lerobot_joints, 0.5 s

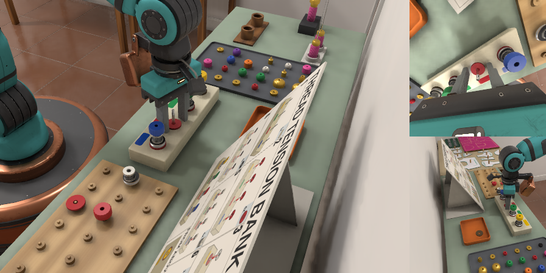R joints -15 2 109 0 68 -166, 641 151 47, 0 0 -100, 1 -100 0, 41. Camera 1079 -226 536, -50 54 -68, 72 70 2
{"j1.pos": -14.6, "j2.pos": 2.5, "j3.pos": 109.1, "j4.pos": 0.0, "j5.pos": 68.4, "j6.pos": -166.1, "grip.pos": 37}

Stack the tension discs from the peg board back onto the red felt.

{"j1.pos": -14.7, "j2.pos": 1.8, "j3.pos": 107.2, "j4.pos": -0.1, "j5.pos": 71.0, "j6.pos": -166.1, "grip.pos": 35}
